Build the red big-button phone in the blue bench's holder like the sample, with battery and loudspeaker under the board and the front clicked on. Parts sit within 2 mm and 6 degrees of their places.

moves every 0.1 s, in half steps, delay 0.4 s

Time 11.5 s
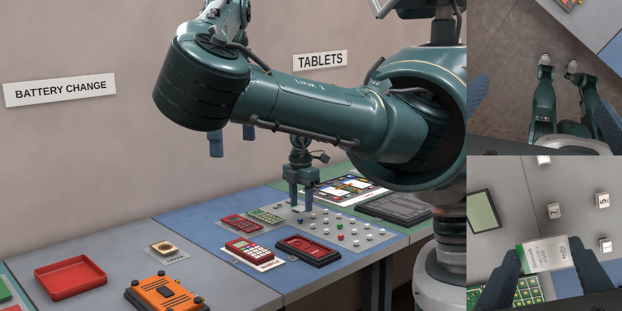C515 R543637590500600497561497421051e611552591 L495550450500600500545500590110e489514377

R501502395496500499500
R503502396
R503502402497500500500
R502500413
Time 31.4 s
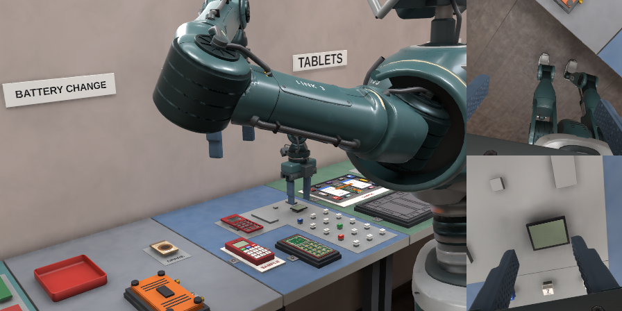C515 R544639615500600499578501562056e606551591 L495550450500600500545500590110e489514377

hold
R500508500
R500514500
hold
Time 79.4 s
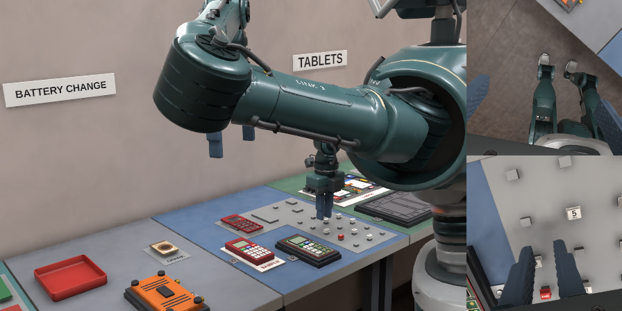C515 R558637580497600497579504561021e624545590 L495550450500600500545500590110e489514377

R500512500
hold
R500502500
hold
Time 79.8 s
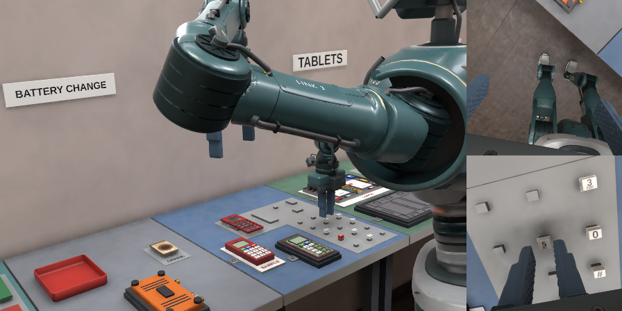C515 R560640586500600498579501561021e624546590 L495550450500600500545500590110e489514377

hold
hold
R500506500
R498514499
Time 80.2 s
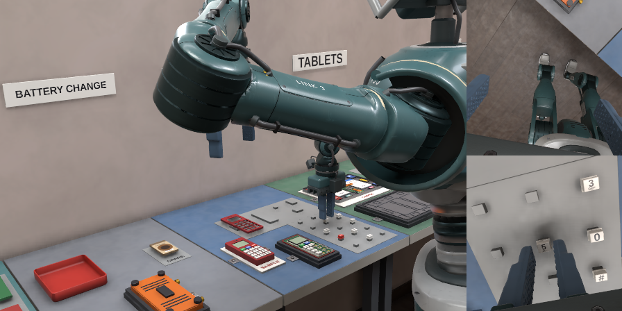C515 R560641586500600499579501561021e624546590 L495550450500600500545500590110e489514377

hold
R500504500
hold
R500500500501500498489
R500500500
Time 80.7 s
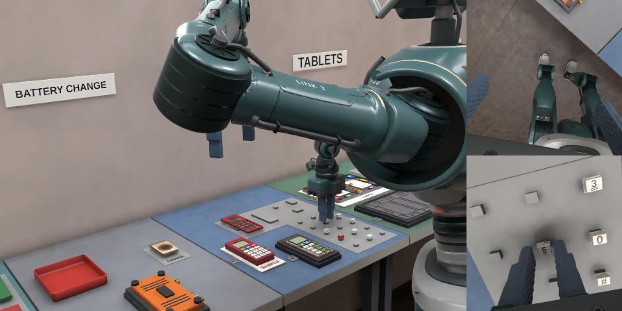C515 R560643586500600499579501561021e623547590 L495550450500600500545500589110e489514377

hold
hold
R500492500
R500480500
R496470486499500502500
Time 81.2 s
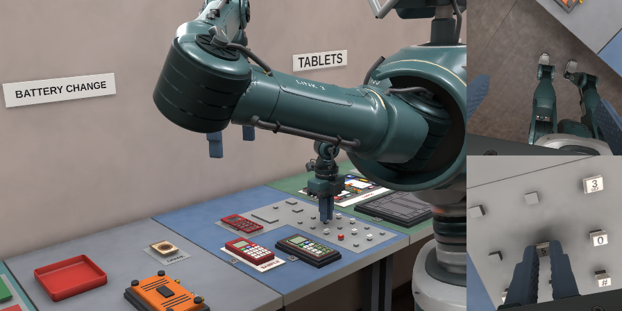C515 R560643586500600499579500561013e623547590 L495550450500600500545500589110e489514377

R489470460498500506500
R481478435499500507500e496494502
R475490417499500507500e481502505
R470498408498500509500e471514504
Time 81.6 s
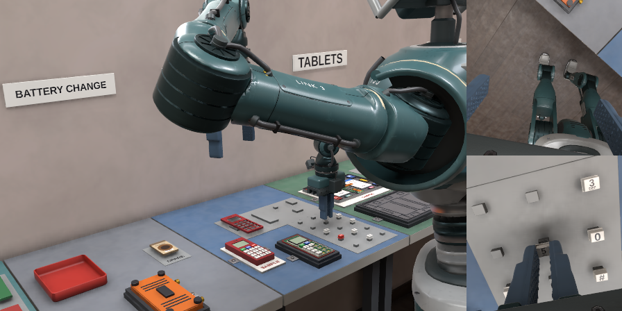C515 R560639585500600499579501561013e624546590 L495550450500600500545500589110e489514377

R471502406498500509500e465518505
R470500408498500509500
R470500408498500509500
R473500413498500509500
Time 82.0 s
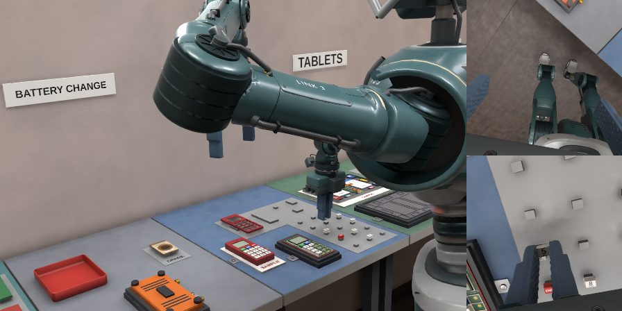C515 R554636568494600498579506561013e621546590 L495550450500600500545500590110e489514377

R475500423496500507500
R480500437498500506500
R484504448498500506500
R488508464
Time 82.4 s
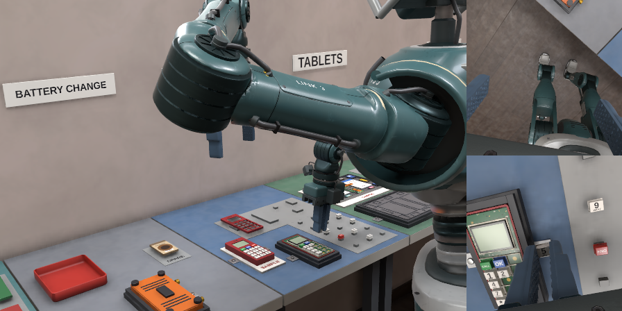C515 R548636548488599496579512561013e611552591 L495550450500600500545500590110e489514377

R494510479
R496508492
R500506497
hold
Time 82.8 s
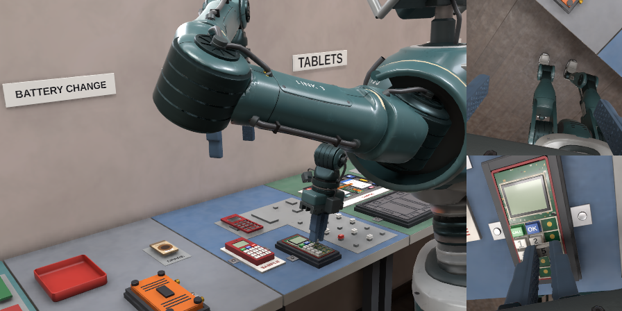C515 R545637536484599495578516560013e603557590 L495550450500600500545500589110e489514377

hold
hold
R500504500
R500508500
